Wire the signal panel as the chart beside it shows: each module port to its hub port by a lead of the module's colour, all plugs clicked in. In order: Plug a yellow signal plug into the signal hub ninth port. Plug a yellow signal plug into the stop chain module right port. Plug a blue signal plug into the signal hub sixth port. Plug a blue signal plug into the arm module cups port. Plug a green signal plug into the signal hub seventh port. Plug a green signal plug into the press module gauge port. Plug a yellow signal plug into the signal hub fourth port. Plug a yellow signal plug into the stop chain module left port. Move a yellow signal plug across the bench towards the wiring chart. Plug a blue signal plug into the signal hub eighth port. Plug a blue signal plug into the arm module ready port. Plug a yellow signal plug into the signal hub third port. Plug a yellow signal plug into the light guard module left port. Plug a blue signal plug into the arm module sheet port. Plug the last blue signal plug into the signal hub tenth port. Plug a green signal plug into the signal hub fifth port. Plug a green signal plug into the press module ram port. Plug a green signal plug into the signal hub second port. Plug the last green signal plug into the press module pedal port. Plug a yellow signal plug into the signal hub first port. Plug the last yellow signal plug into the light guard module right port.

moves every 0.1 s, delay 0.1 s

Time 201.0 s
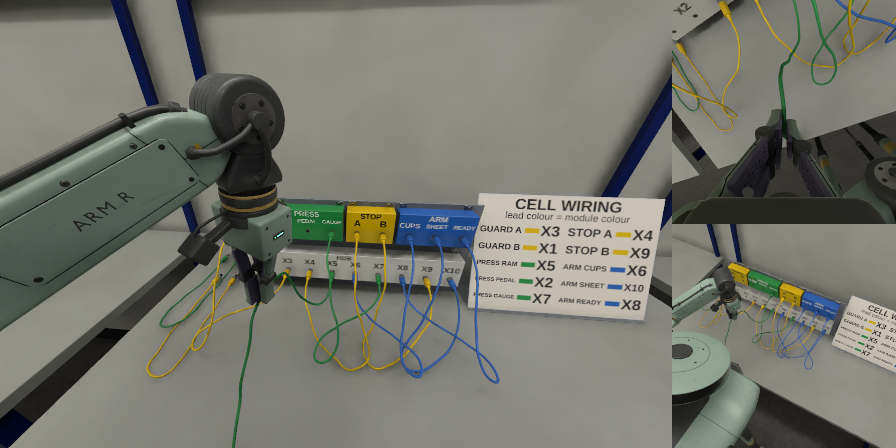C527 R472563316493599508585510449004e422547253

R496486515505510500500e502499506
R496486516505511501500e501500508
R496487516505511501500e501500508
R497487516505511500500e501501509
R498488516504511500500e501502510
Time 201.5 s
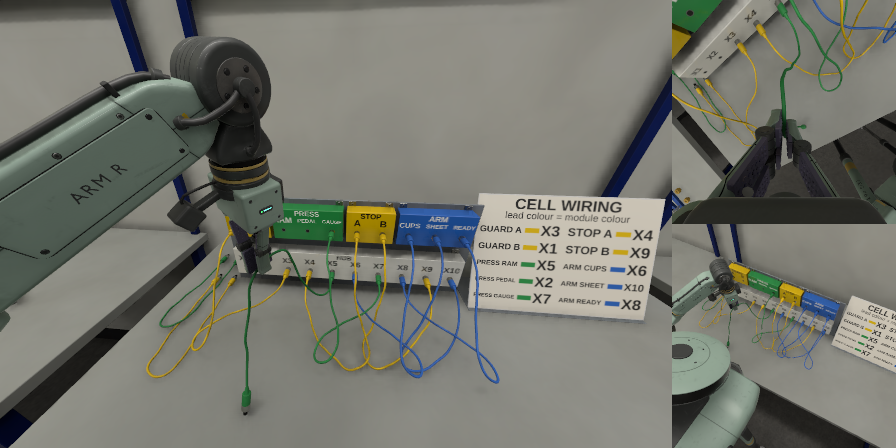C527 R470556324495598517574515434004e423546257

R498488516505511500500e502501510
R499488516505511500500e502497505
R500489515504509500500e502496504
R500491513504508501500
R501494510503507501500
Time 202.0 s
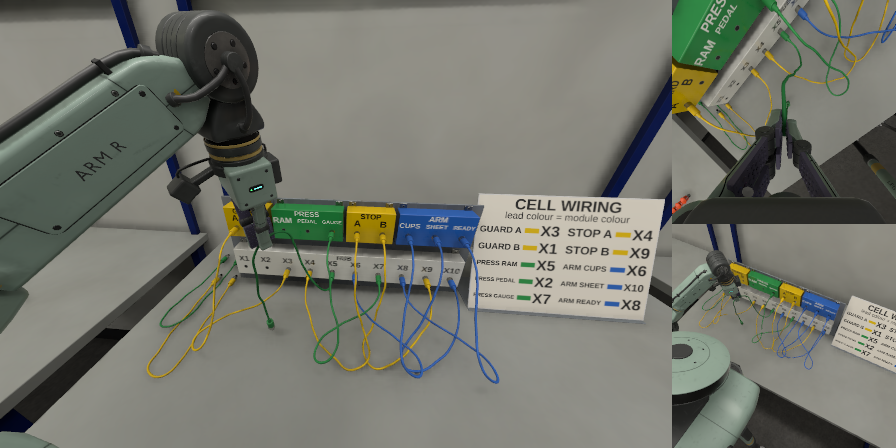C527 R469550332499597525561520423004e424546261

R500496507502504500500
hold
hold
hold
hold
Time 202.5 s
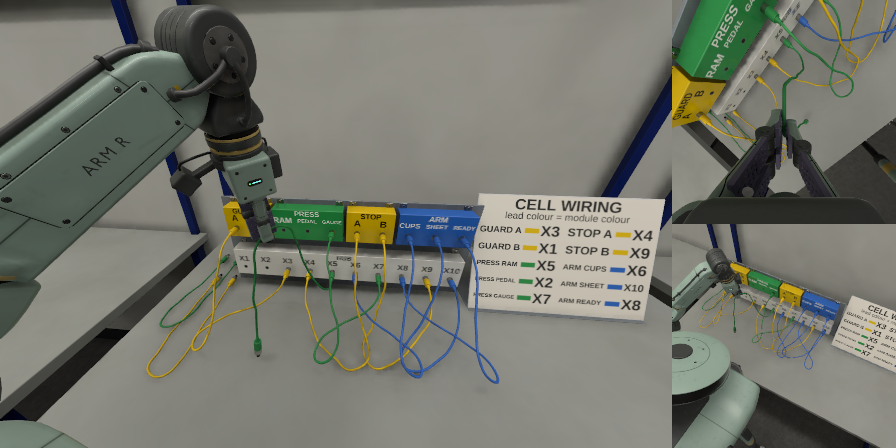C527 R469549334500596527557523421004e424546263

hold
R500500500500501500500
hold
hold
hold
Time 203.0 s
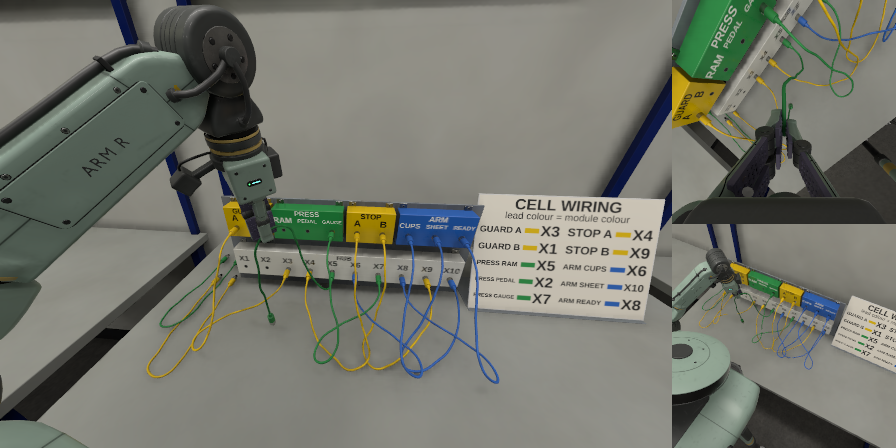C527 R469549334500596527556523420004e424546263

hold
hold
hold
hold
hold
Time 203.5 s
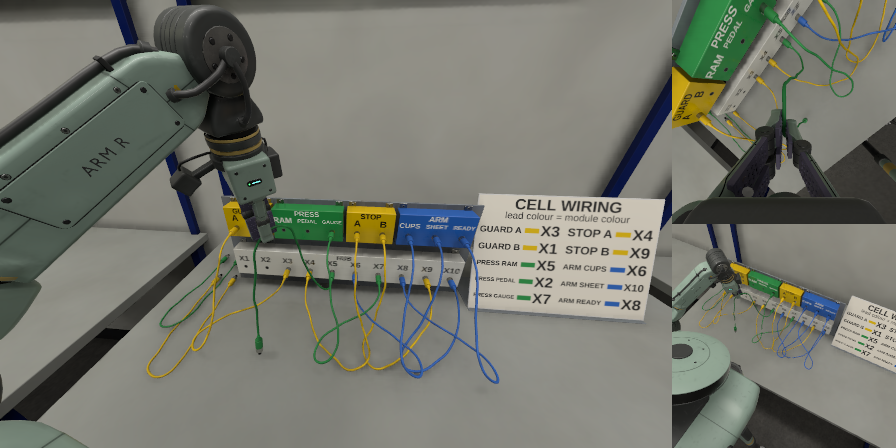C527 R469549334500596527556523420004e424546263

hold
hold
hold
hold
hold
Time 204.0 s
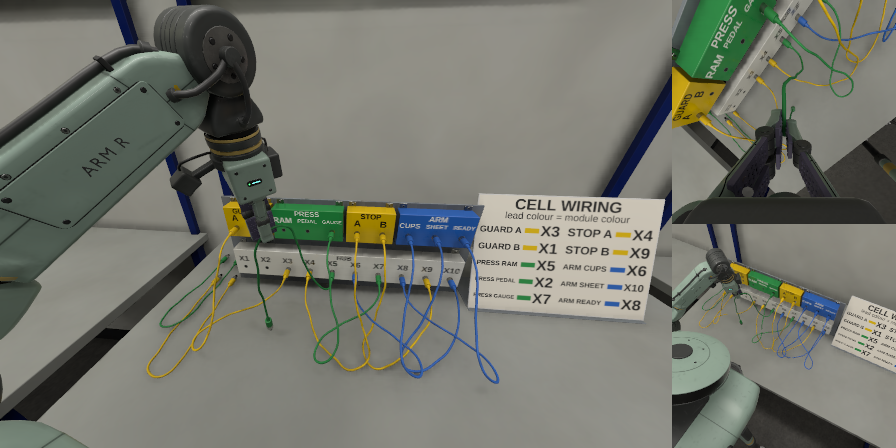C527 R469549334500596527556523420004e424546263

hold
hold
hold
hold
hold
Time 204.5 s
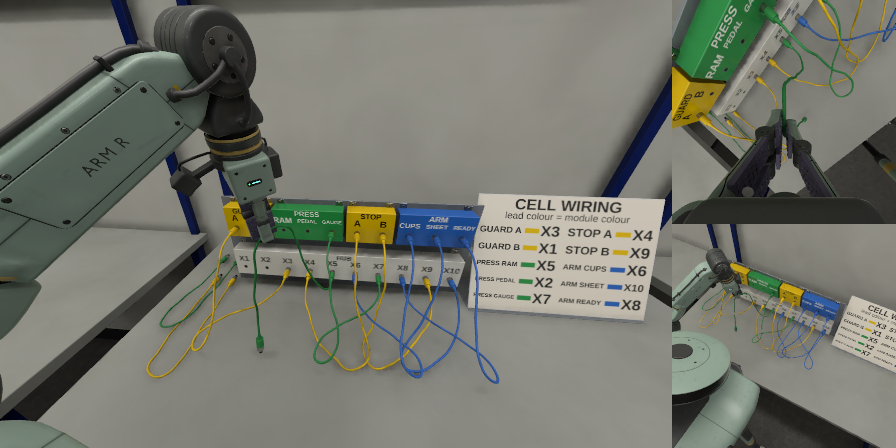C527 R469549334500596527556523420004e424546263

hold
hold
hold
hold
hold
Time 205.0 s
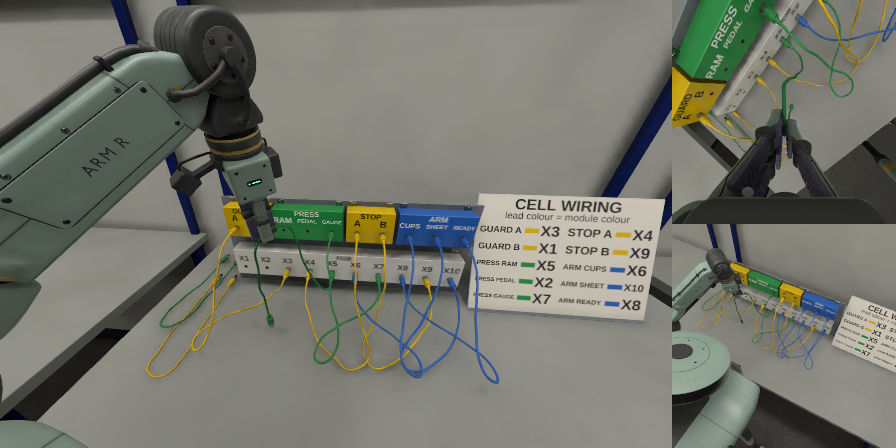C527 R469549334500596527556523420004e424546263

hold
hold
hold
hold
hold
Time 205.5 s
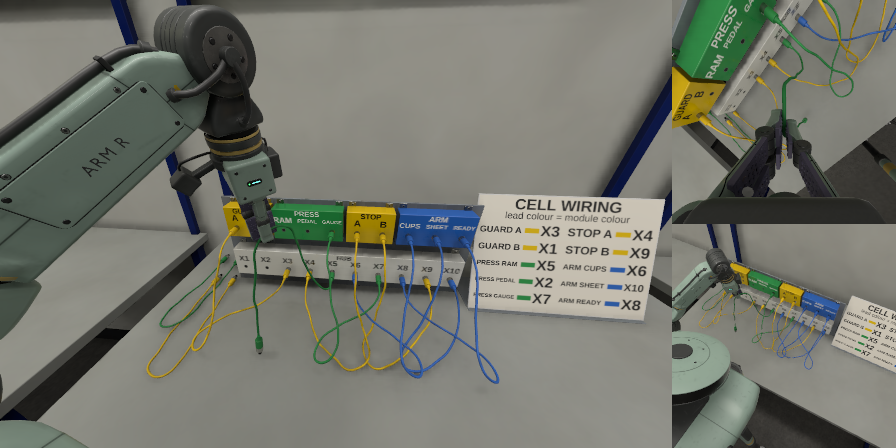C527 R469549334500596527556523420004e424546263

hold
hold
hold
hold
hold
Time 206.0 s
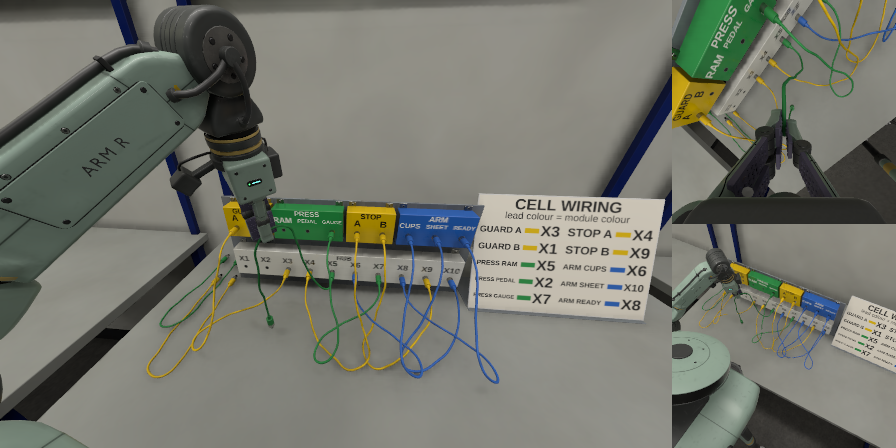C527 R469549334500596527556523420004e424546263

hold
hold
hold
hold
hold
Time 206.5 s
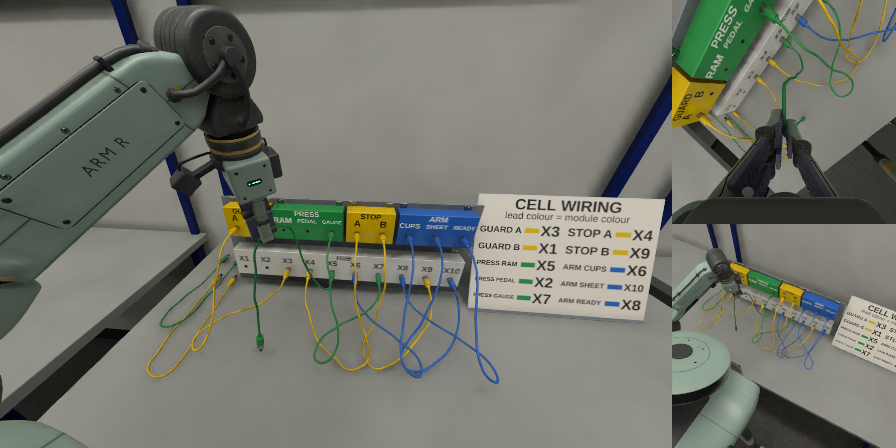C527 R469549334500596527556523420004e424546263

hold
hold
hold
hold
hold
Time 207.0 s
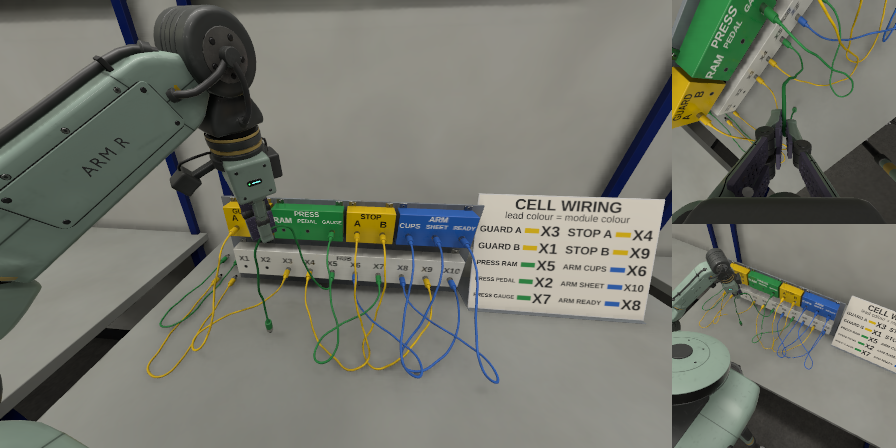C527 R469549334500596527556523420004e424546263

hold
hold
hold
hold
hold
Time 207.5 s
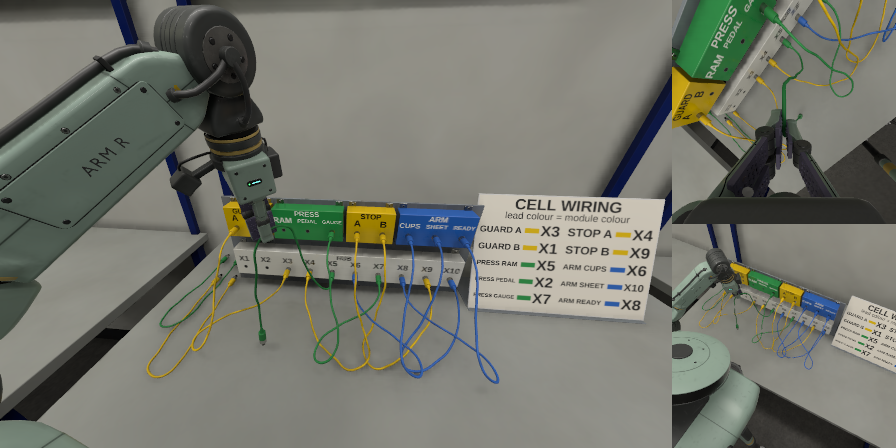C527 R469549334500596527556523420004e424546263

hold
hold
hold
hold
hold
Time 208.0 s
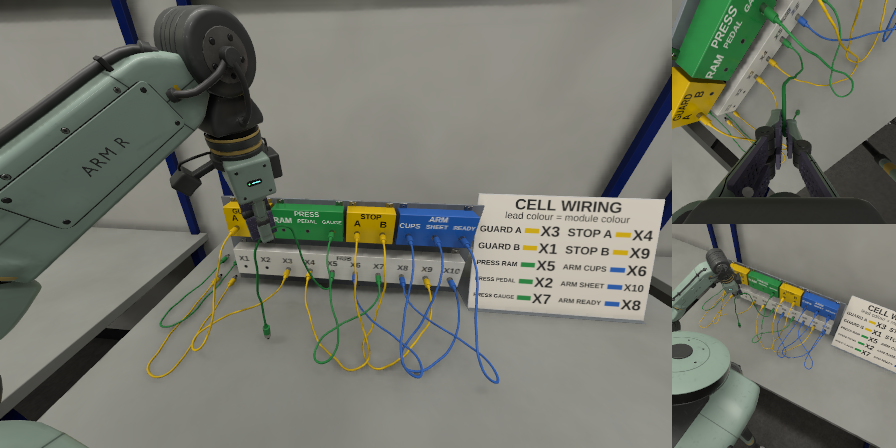C527 R469549334500596527556523420004e424546263

hold
hold
hold
hold
hold
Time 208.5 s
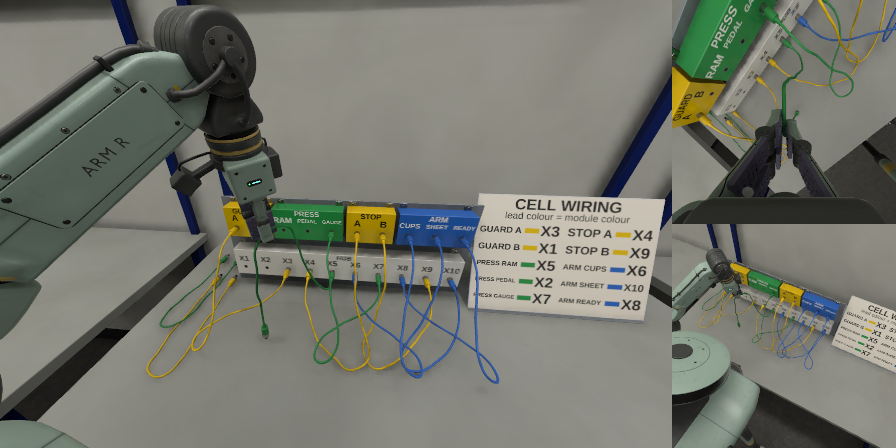C527 R469549334500596527556523420004e424546263

hold
hold
hold
hold
hold
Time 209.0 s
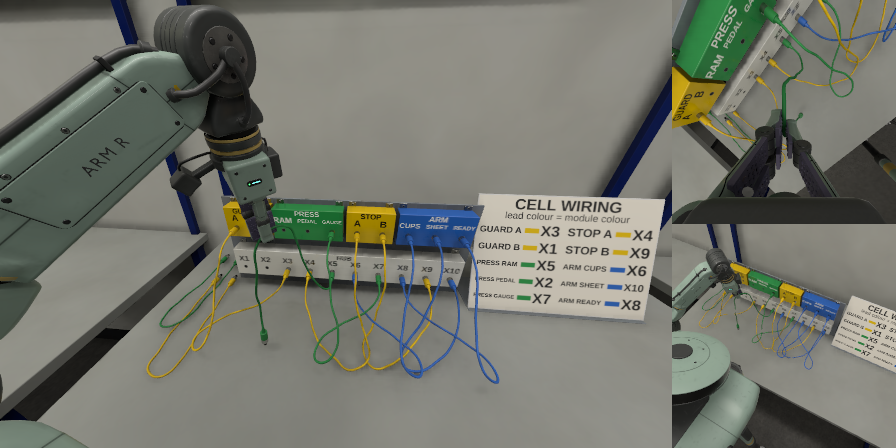C527 R469549334500596527556523420004e424546263

hold
hold
hold
hold
hold
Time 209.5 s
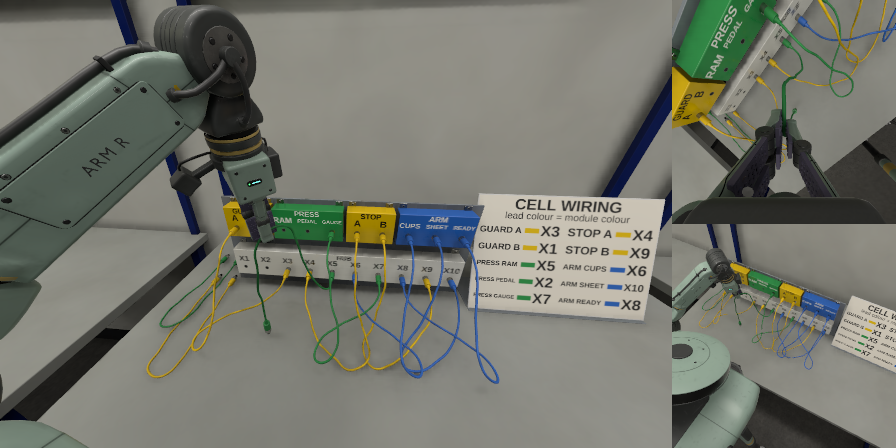C527 R469549334500596527556523420004e424546263

hold
hold
hold
hold
hold
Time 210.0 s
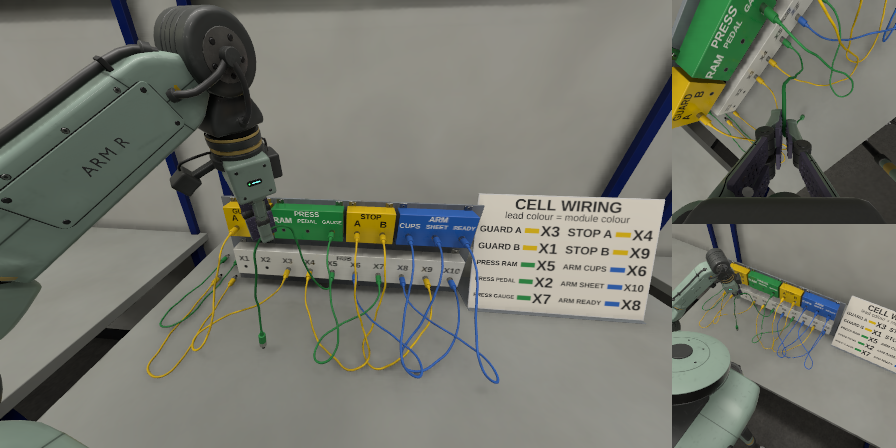C527 R469549334500596527556523420004e424546263

hold
R500502497
R499505494499500500500
R499507491e498500490
R499508490498500500500e499498486
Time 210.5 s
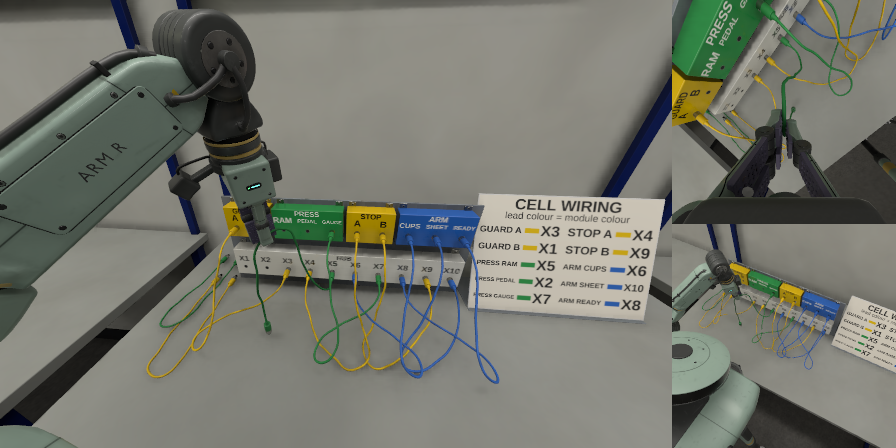C527 R469550333500596527556522420004e424547263

R499508486497499500500e498499485
R500509483496499500500e498498483
R501510479496499500500e498498482
R502512475495499499500e497502483
R504514472493498499500e498500480
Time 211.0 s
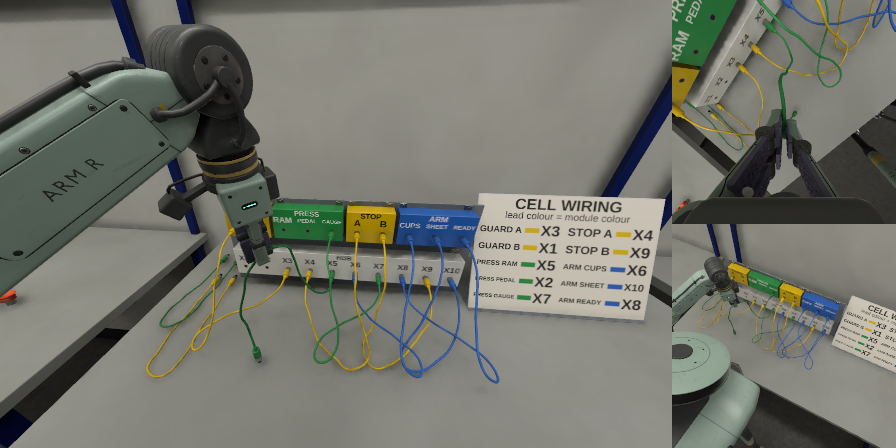C527 R469555324500598522557518420004e423546254

R505517471491497499500e500497479
R507520472491497499500e500499483
R508523474491497499500e498503488
R509525477490497500500e498503493
R510527478489497500500e499502495
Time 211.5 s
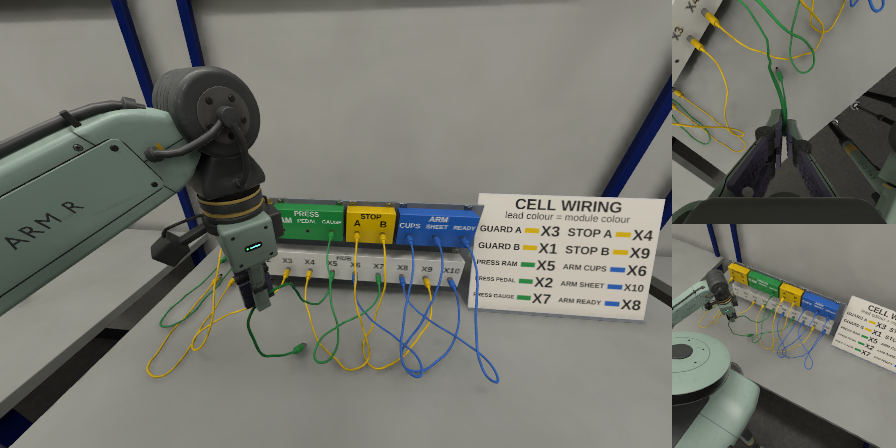C527 R473565310500600507561506421004e422547245

R511528481489497500500e499502497
R510529482490497499500e499504498
R509530485490497499500e499503500
R509531487490497500500e499502502
R509532489490497500500e499502505
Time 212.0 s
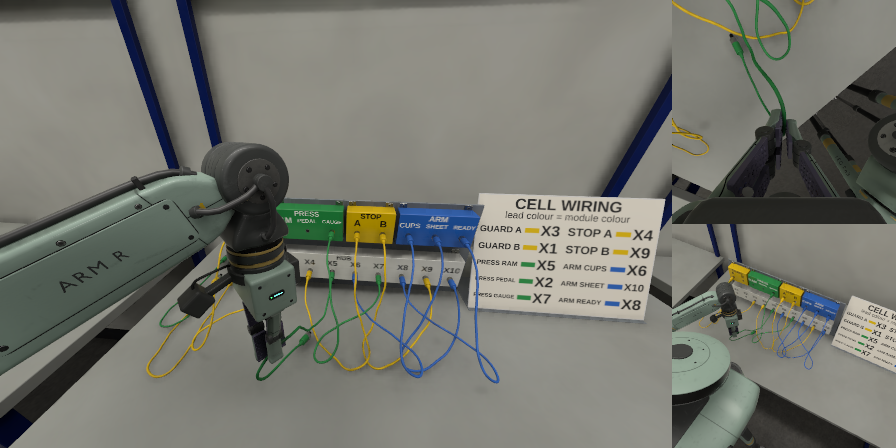C527 R478580301501599489566491425004e421548243

R508532490491497500500e498505506
R507532491491497499500e498505507
R507533492491497500500e498505508
R506534493492496500500e499505509
R505533494493496500500e498507509
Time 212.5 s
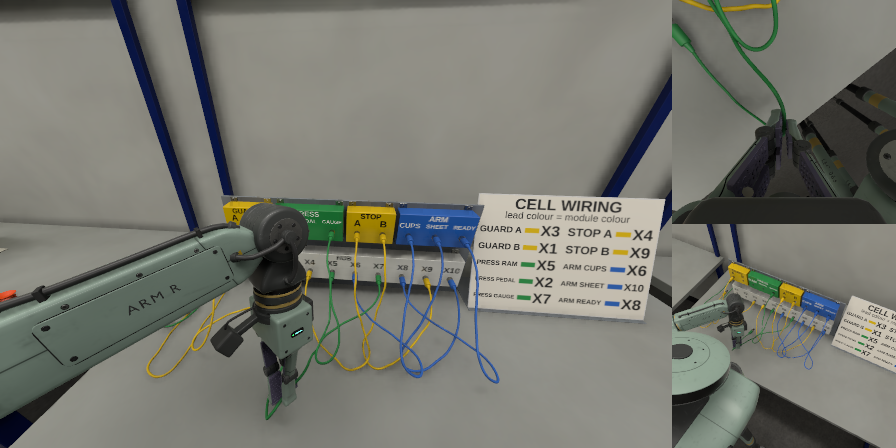C527 R482597296502596472570479431004e420550246

R504529495494497500500e497506508
R504525497496497500500e498506508
R503518498497498500500e499504505
R501512499498499500526
R500505499
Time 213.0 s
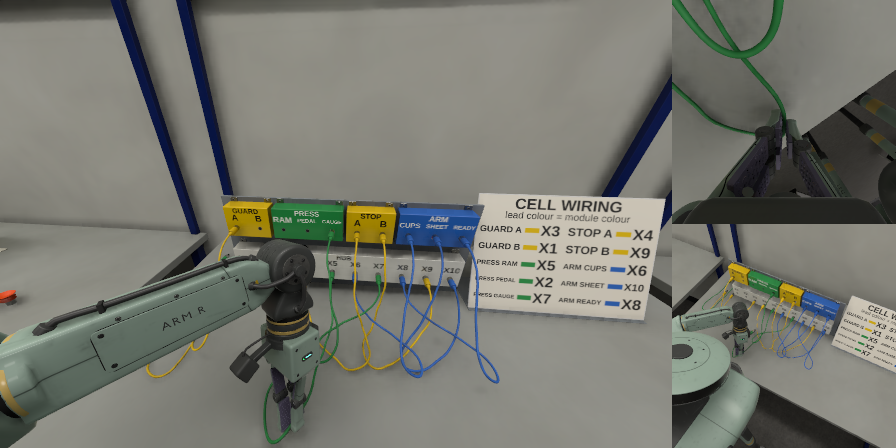C527 R484610294504593463573473437004e419553251

hold
R500500500
hold
hold
hold
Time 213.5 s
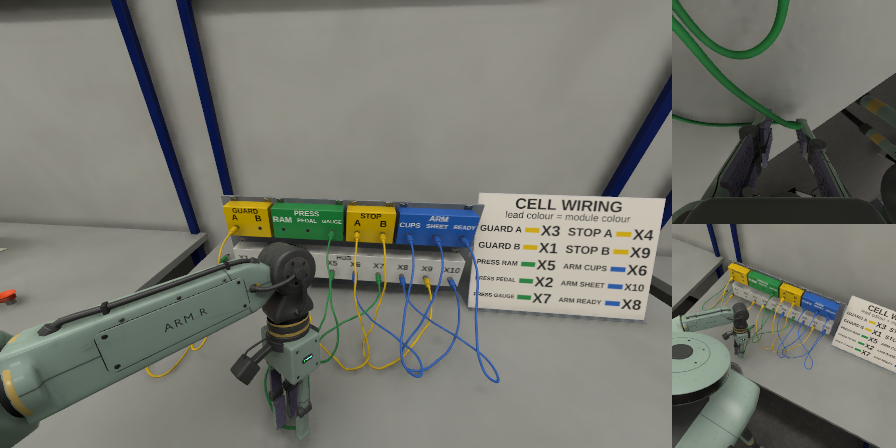C527 R484611294503593463573472437030e419553251

hold
hold
hold
hold
hold
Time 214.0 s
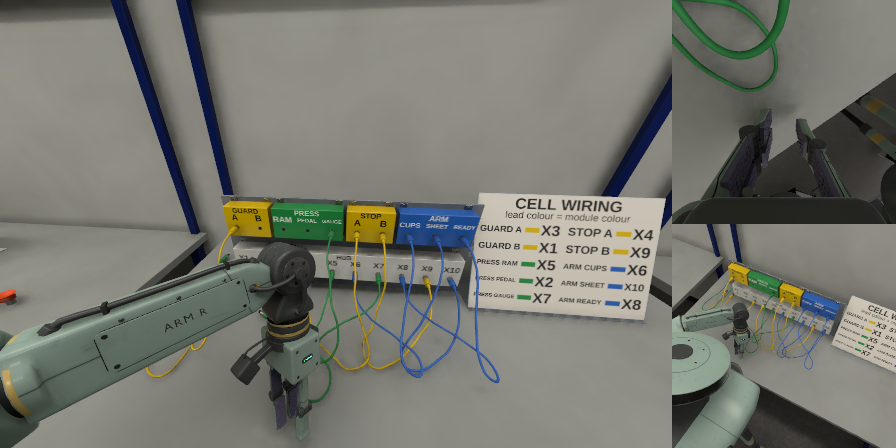C527 R484611294503593463573472437030e419553251

hold
hold
R500492503500499500500
R499484507501498500500
R496480511502493500500
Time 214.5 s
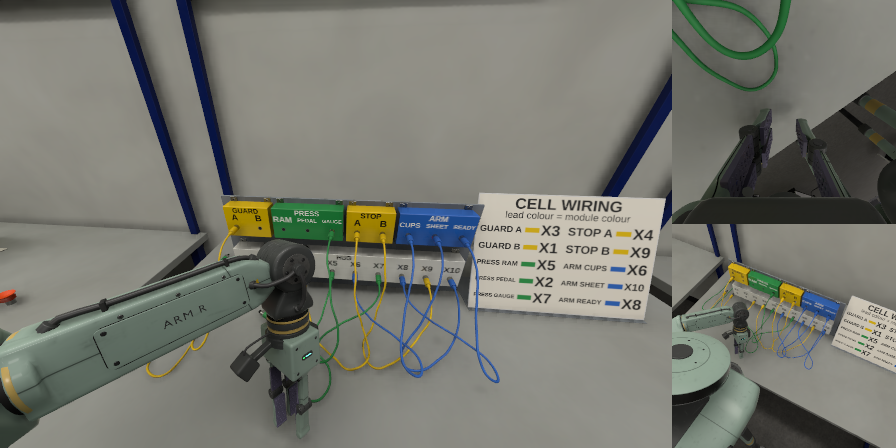C527 R484609294504593463574472438030e419553251

R493481514504487500500
R491485514506483500500
R491491512506483500500e501494479
R491495510506483500500
R491497510506482501500e498504484
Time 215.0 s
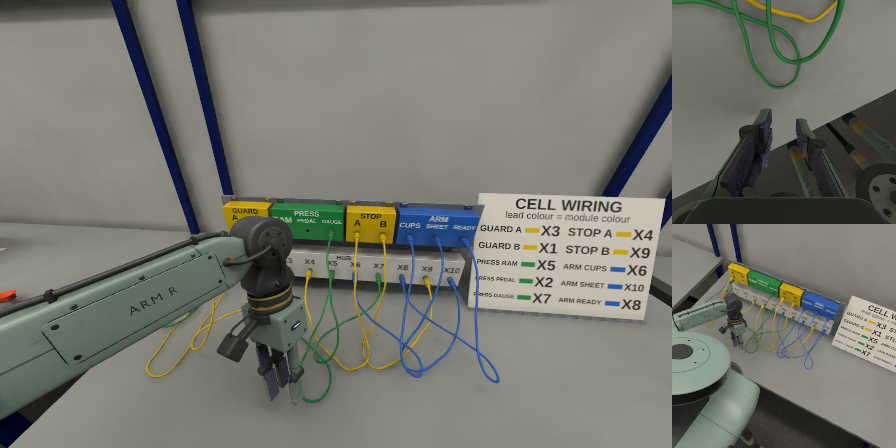C527 R480601301512596473587477456030e420550245

R491498510506482501500e495513488
R492498510506482501500e497509488
R492498510506482502500e501500485
R492498509506482503500
R492499510506482503500e501501489
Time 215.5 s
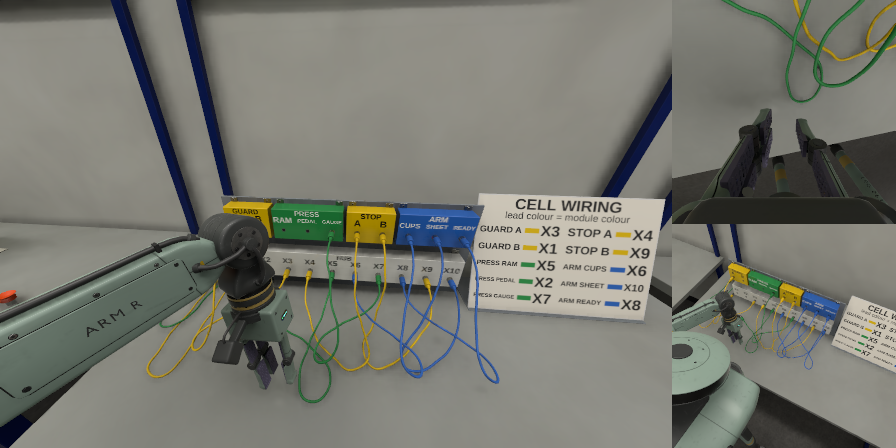C527 R476600306516598488597483484030e420552237

R492499510505483503500e498507495
R493499511505483503500e499504496
R493499511505482504500e502496494
R494500512505482504500e502497499
R494501513504482504500e499502503
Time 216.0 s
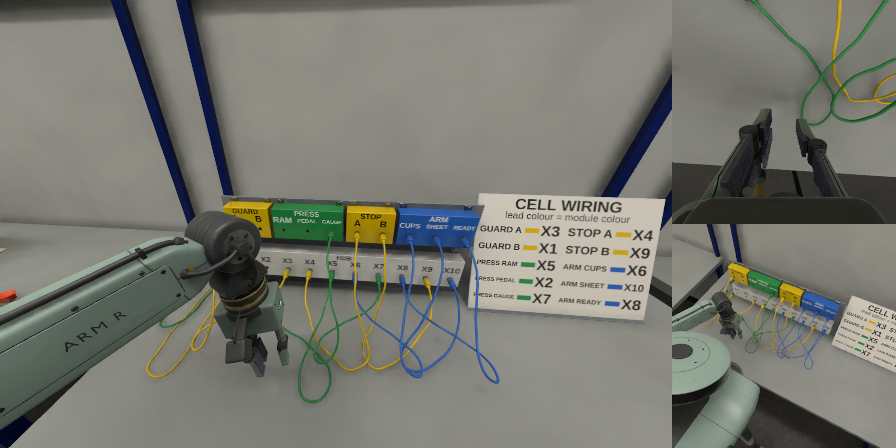C527 R472600312511599502598489515030e420552233

R495502515504482504500e500499506
R495502516504483504500e499499509
R496503517503483504500e497502514
R496504518503482504500e497505518
R496505519503481504500e498504521
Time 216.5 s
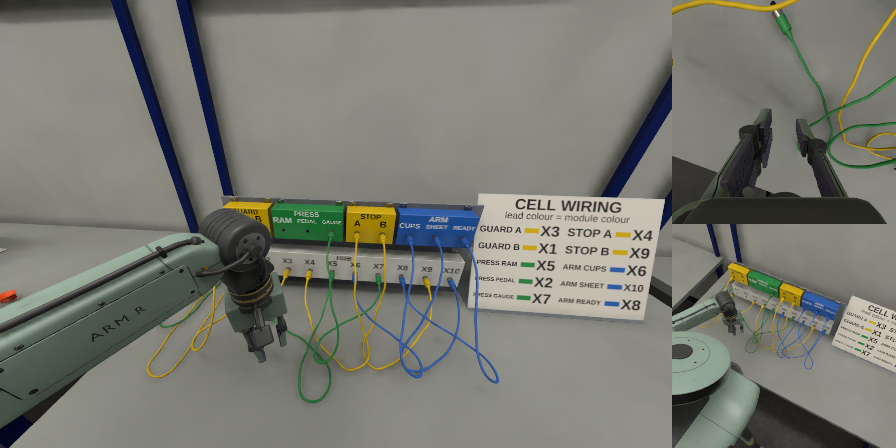C527 R469601320502600510589494544030e420553238

R497505521502481504500e500498522
R497506522502482504500e501498525
R497508523502482504500e502500527
R495508526501482504500e501503530
R493507528501482504500e501508533
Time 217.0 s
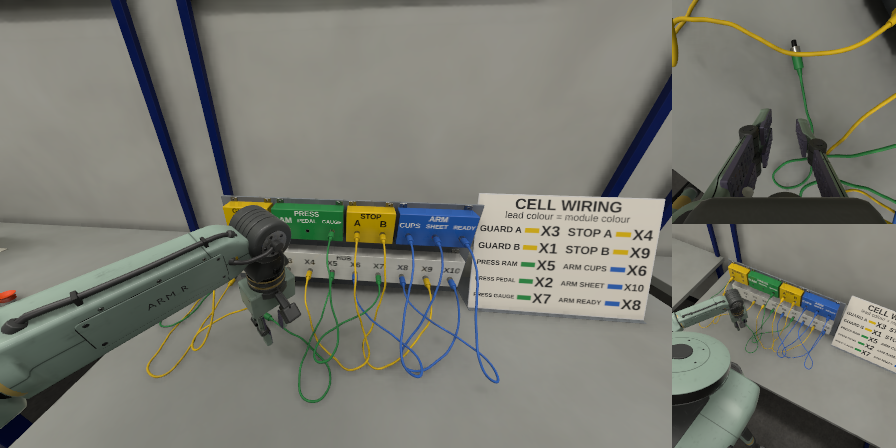C527 R467604331491599512570498572030e419553250

R488507532501484503500e502508531
R483507532501488503500e504503525
R484504525501493502500e503500516
R487502517e501501508
R493501508
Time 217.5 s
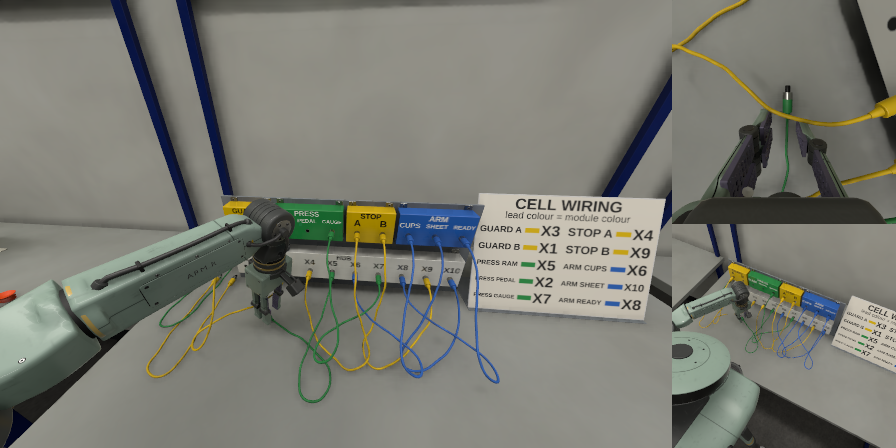C527 R460608346485598509553500585030e421555264

hold
R500499500
R500499500500500500500
hold
hold
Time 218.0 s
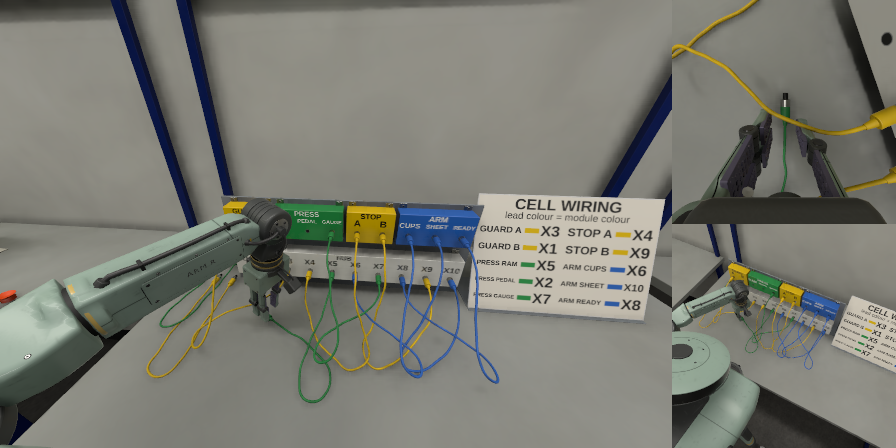C527 R459608347484598510553500585030e421556265

hold
hold
R499507501
R499514502500501500500
R498519503
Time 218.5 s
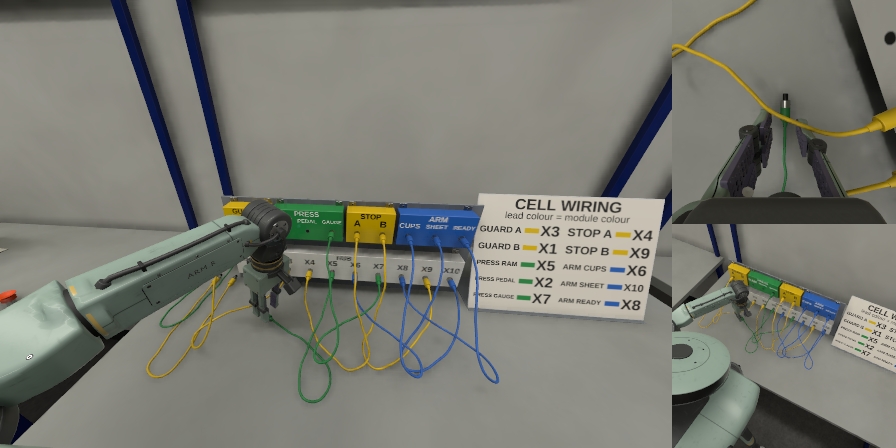C527 R459609347484598510553500585030e420556265

R498519503
R498515501
R499508501
R499503500
hold
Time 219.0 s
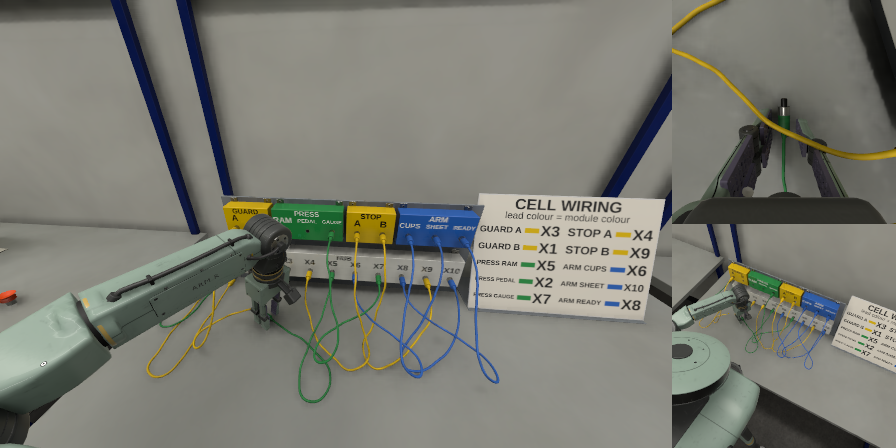C527 R458616348484598510554500584030e419560266

R500502500500500500470
hold
hold
hold
hold
R500501501
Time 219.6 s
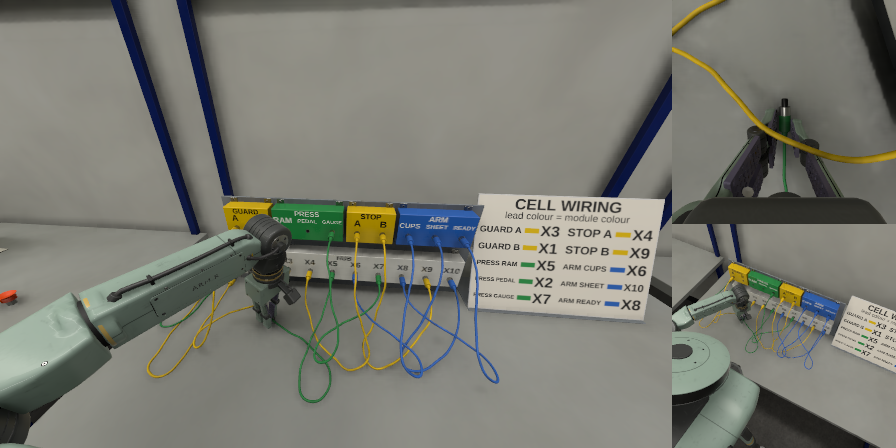C527 R458616348484598509554500584015e419560266

hold
hold
hold
hold
hold
